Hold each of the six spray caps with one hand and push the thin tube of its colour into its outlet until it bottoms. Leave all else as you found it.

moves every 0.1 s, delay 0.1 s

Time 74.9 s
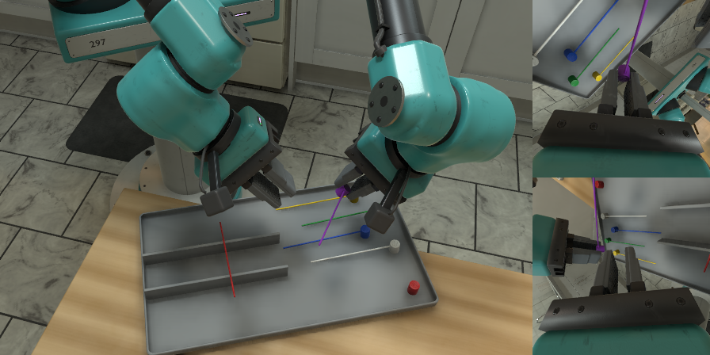C550 R504635357565575486424561476014 L529642366456586526430449550013

R488505499499501511500 L508506491495514489500
R488506500499501511500 L508506490496514489500
R488506499498501511500 L508507489496514490500
R487506499498501510500 L508508490496514490500
R487506499499501510500 L509506490495514489500
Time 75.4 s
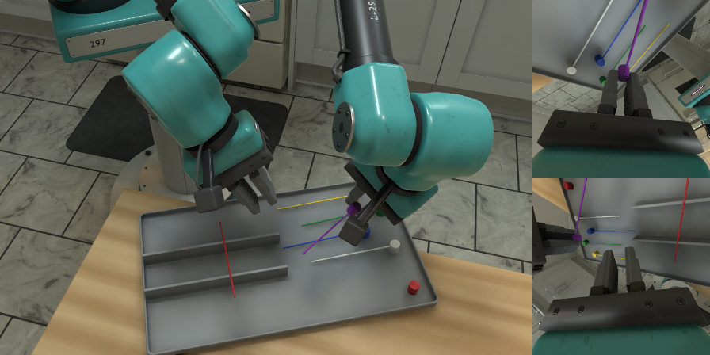C550 R497638357547587483413543476014 L534646360483595527440469573013

R488506499499501511500 L508507489496514489500
R488506499498501512500 L509507488496514490500
R487505499497501511500 L509508488496514490500
R487505499498501511500 L509507488495514489500
R487506499498501511500 L508508487495514489500
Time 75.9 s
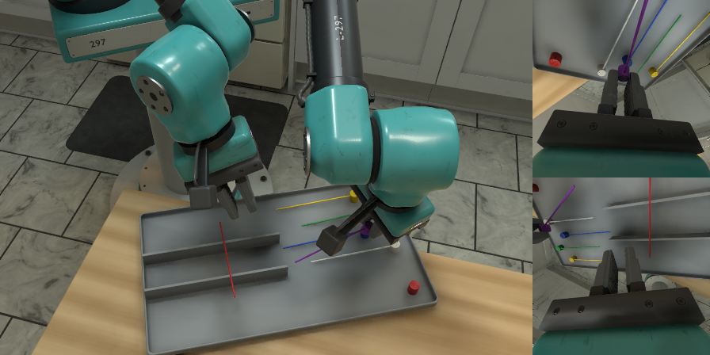C550 R491640356529593480406525477014 L538649354506598521455484588013

R488506500497501510500 L508507487495514490500
R488506499497501510500 L508507486496514490500
R488506499498501511500 L509508486496514490500
R489507499498502510500 L508511487496513490500
R491507500498502508500 L507513490496510492500
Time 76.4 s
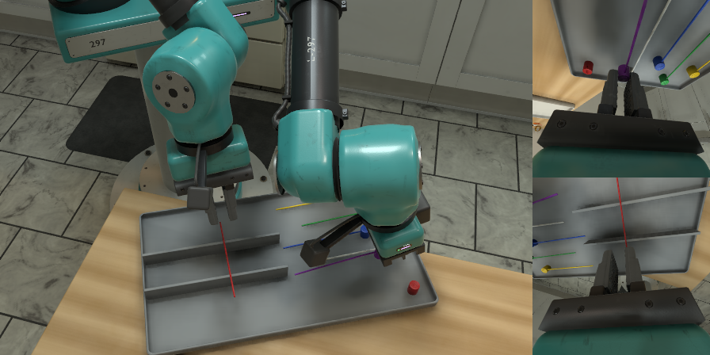C550 R484644356509596475402504479014 L542654346530595508479498598013

R494508500498501505500 L504516493498506496500
R497507500499500502500 L502515497499503498500
R499504500 L500509499
L500503500
hold
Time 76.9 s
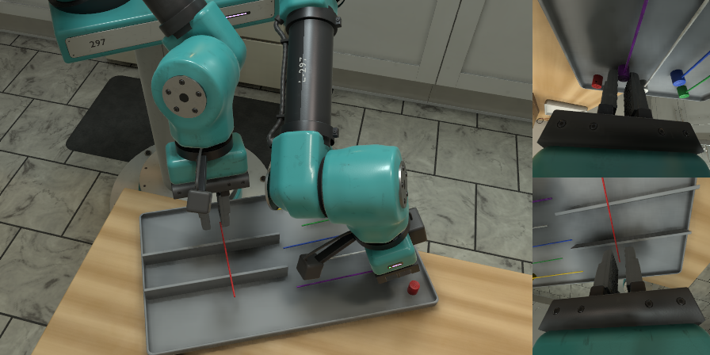C550 R483647356506596474402500479014 L543659345533594505483500599013

hold
hold
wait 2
L500500500500500500510
L500500500500500500509
hold
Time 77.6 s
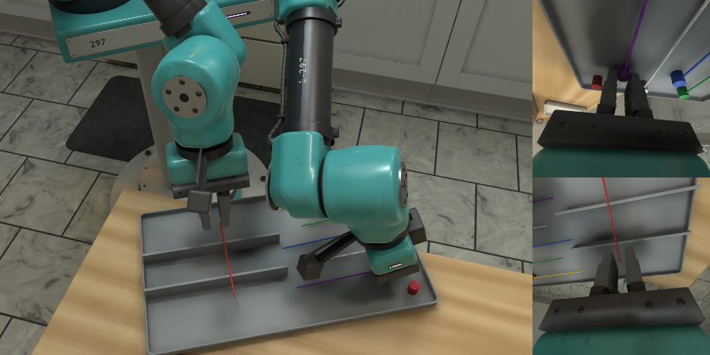C550 R483647356506596474402500479014 L543659345533594505483500599022

hold
hold
L500497500
R500501500 L501492500
R501502499 L504484497500502499500
R502503498 L508478494500506498500
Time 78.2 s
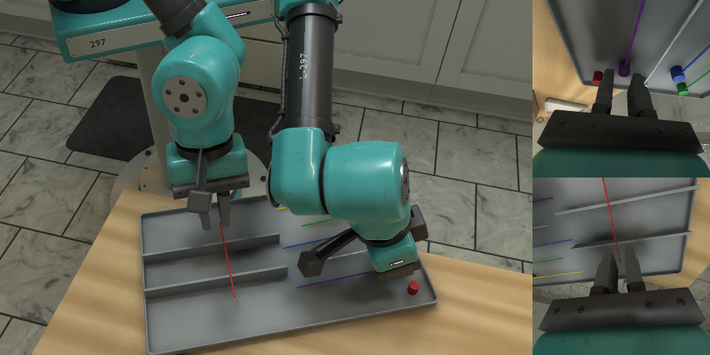C550 R483647356506596474402500479014 L544656345534594505484500599022

R504505497 L514482490500511497500
R506508495 L519493486501514497500
R505507495 L518504486501513497500
R503505497 L513508488500510497500
R502502499 L507507493
